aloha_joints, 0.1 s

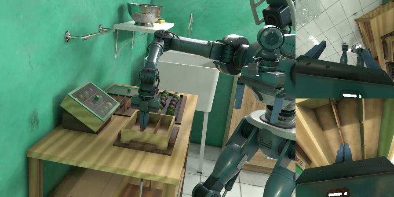R joints 100 47 -118 95 -85 69 4, 486 -262 805, 1 0 -100, -65 76 -1, 2. L joints 111 45 -92 93 -75 101 -131, 476 223 1030, 0 0 -100, 0 -100 0, 110. Torso joints 317. Base. Camera 1286 724 1318, -61 -74 -30, -79 61 9
[1.932, 0.778, -1.614, 1.616, -1.302, 1.768, -2.282, 1.00, 1.741, 0.825, -2.061, 1.653, -1.486, 1.198, 0.075, 0.02, 0.317, 0.000, 0.000, 0.000]

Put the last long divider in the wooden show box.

[1.932, 0.778, -1.614, 1.616, -1.302, 1.768, -2.282, 1.00, 1.741, 0.825, -2.061, 1.653, -1.486, 1.198, 0.075, 0.20, 0.317, 0.000, 0.000, 0.000]
